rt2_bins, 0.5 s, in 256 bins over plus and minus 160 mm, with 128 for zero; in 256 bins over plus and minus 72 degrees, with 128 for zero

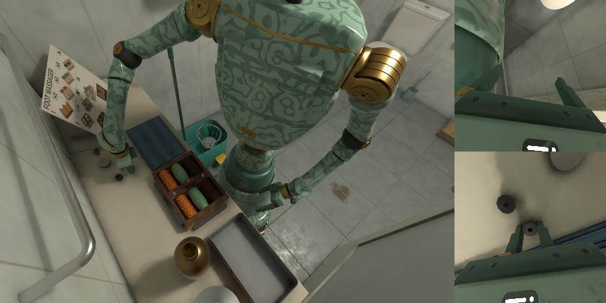R 413 -386 780, 0 0 -100, -56 -83 1, 29. L 175 135 635, 46 -61 -64, 89 29 36, 110. Base. Camera 618 162 1606, -50 -25 -83, -53 85 6

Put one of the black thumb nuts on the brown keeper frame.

0 121 145 200 128 128 134 221 128 128 128 128 128 128 0 128 128 128
